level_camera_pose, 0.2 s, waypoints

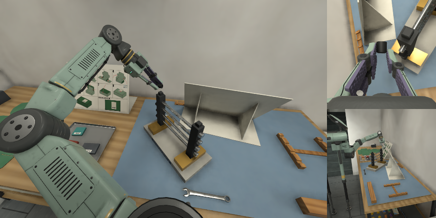R -35 291 510, 65 76 2, -36 34 -87, 19. Base. Camera 562, 0 66 75, 100 0 0
R491573378565576502464534413019 B500500500

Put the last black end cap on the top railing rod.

R490576378561579495450534420000
